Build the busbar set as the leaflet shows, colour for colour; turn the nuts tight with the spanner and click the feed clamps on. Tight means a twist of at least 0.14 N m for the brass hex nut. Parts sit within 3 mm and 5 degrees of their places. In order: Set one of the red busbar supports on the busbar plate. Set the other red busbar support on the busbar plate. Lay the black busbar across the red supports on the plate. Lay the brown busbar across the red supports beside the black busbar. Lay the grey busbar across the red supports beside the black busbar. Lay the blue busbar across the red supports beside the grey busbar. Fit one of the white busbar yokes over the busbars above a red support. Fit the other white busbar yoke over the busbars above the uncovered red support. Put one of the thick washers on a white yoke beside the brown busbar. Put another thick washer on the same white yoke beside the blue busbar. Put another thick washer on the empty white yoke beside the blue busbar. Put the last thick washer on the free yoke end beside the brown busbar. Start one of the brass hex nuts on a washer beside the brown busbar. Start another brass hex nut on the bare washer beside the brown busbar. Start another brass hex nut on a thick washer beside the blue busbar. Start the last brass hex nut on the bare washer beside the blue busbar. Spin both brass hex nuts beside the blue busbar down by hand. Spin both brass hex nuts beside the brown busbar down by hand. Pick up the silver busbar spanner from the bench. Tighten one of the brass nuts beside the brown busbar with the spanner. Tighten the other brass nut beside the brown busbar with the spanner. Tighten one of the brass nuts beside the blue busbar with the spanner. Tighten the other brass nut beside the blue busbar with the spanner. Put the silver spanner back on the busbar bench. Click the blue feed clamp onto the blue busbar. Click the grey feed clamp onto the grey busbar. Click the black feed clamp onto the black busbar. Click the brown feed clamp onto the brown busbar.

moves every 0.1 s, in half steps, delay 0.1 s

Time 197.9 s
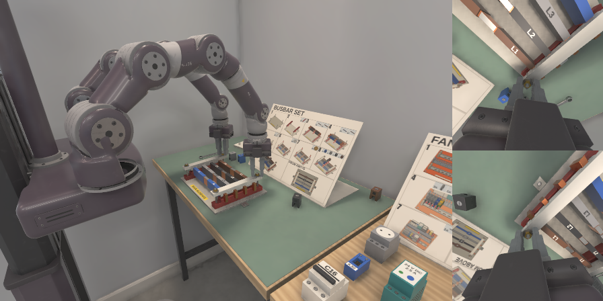C522 R522604450500600500400500490021e485499416 L490605502501600499402501519021e446497481

R498498499500386500500 L498498499500386500500
R498498499500388500500 L498498499498388499500
R498498499500386500500 L498496499498388499500
R498498499500386500500 L500496500498388499500
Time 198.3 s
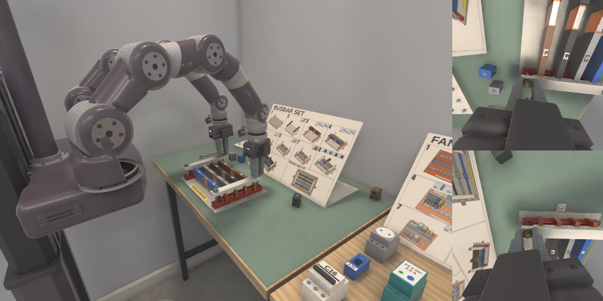C522 R522604450500600500454500411021e485499416 L490605502501600500430501429021e446497481

R498498499501388498500 L500498500498386499500
R498498499501386498500 L498498499497386500500
R498496499498388499500 L498498496497388500500
R498496499498388499500 L498498499500386500500
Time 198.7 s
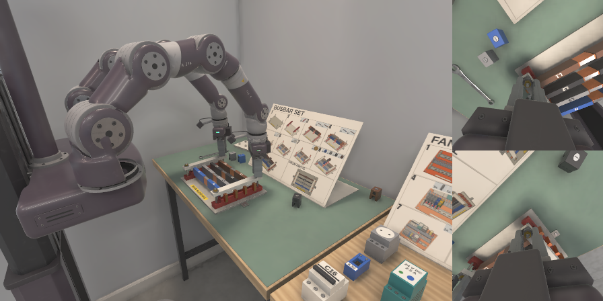C522 R522604450500600500537500407021e485498416 L490605502501600500509500400021e446497481

R498498499498386499500 L498498499500386500500
R498498496500386500500 L498498499498386499500
R497498498500386500500 L498498499498386499500
R498498499501386498500 L498498499498386499500
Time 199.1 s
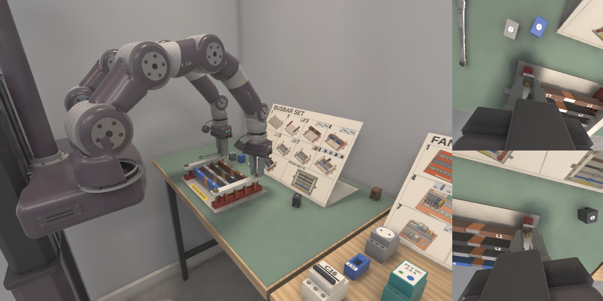C522 R522604450500600500595500469021e485498416 L490605502501600501582500443021e446497480

R498498499500386497500 L498498499498386499500
R498498499498388499500 L498496499498388499500
R498498499498388499500 L498496499498388499500
R498498499500388500500 L498498499500388500500
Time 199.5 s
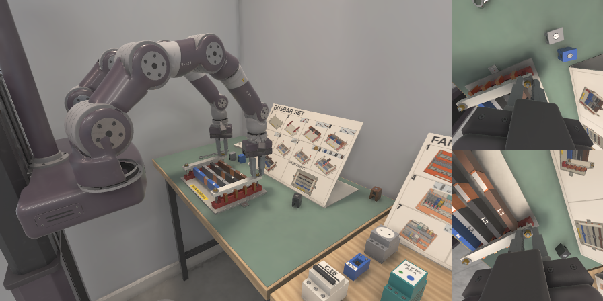C522 R522604450500600500585500553021e485498416 L490605502500600501596499527021e446497480

R498498499500386500500 L498498499500386500500
R498498499501386498500 L498498499498386499500
R498498499501394498500 L497498498498394499500
R498498499500436500500 L496498499500436500500
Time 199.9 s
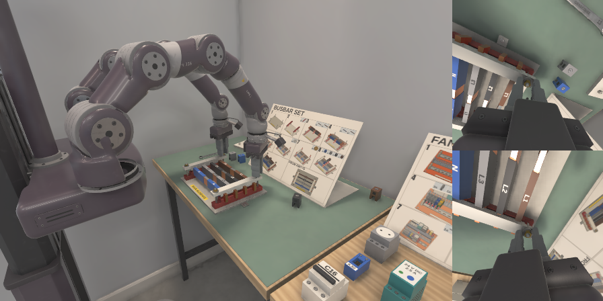C522 R522604450500600501516499599021e485498416 L490605502500600500543500590021e446497480

R498498499500478500486 L498498499500478500486
hold
hold
hold
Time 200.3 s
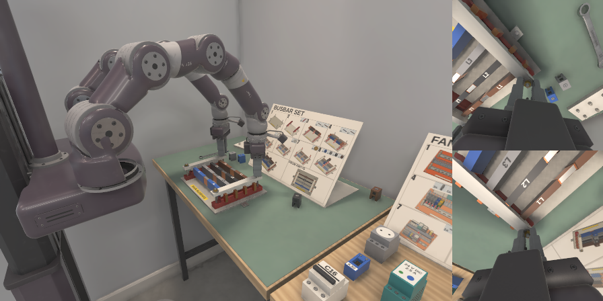C522 R522604450499600501506500600012e485498416 L490605502499600500534500594021e446497480

hold
hold
R500498497500508500500 L498498499500508500500
R500498497500548500500 L498498499500550500500
